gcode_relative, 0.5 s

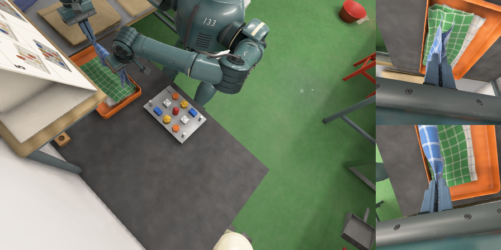R 401 -283 159, 4 35 -94, 99 -12 0, 4. L 425 -99 161, -3 -35 -94, 99 -11 1, 3. Base. Camera 691 309 800, -37 -11 -92, -62 77 16

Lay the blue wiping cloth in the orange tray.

T1 G91 G1 X-0.1 Y-4.1 Z-5.7 A0.0 B0.0 C0.0 S4.0
T2 G91 G1 X0.0 Y-3.9 Z-5.3 A0.0 B0.0 C0.0 S4.0
